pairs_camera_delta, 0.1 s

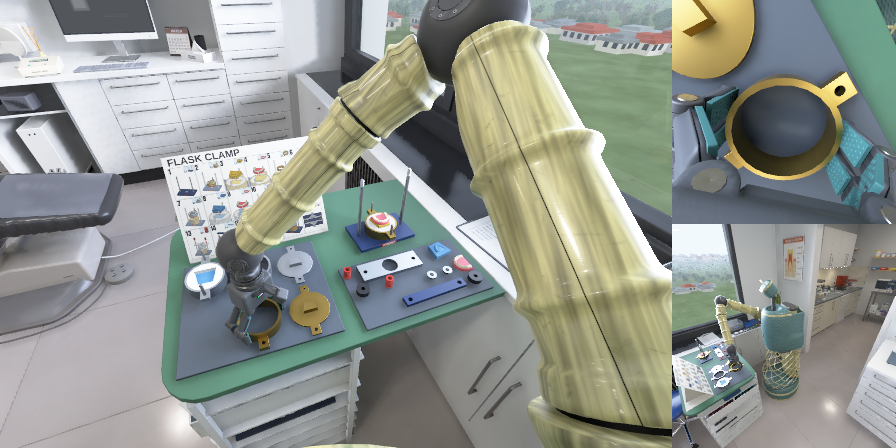R -179 225 719, 0 76 65, -59 52 -62, 98. Base. Head -5 40. Camera 656, 0 -76 -64

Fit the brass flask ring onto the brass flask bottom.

position x=+1 y=-9 z=-7 rotation rx=+0.0 ry=+0.0 rz=-0.1 grip=-10 | base forward=+0 left=+0 turn_left=+0.0 | head pan=-0.1 tilt=+0.0
